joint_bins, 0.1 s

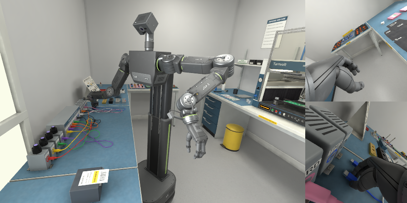R joints 14 19 78 58 -44 -59 72, 169 -695 814, 6 -6 -100, -70 -72 0, 13, tips 13 27 105, 20 52 105, 6 51 106, -8 34 56, -18 33 50. L joints 58 99 -88 113 39 -63 112, 360 560 1032, 8 -2 -100, -29 -96 0, 26, tips 13 -20 104, 20 -59 106, 5 -59 105, -8 -34 56, -18 -33 50. Torso joints 881. Base. Camera 830 767 1394, -70 -64 -31, -68 73 4

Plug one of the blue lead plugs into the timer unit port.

128 128 128 128 128 128 128 0 128 132 126 128 126 127 128 125 127 128 128 128 129 128 128 128 128 128 128 128 128 128 81 128 128 128 128 128 128 128 128 128 128 128 128 128 128 128 128 128 128 128
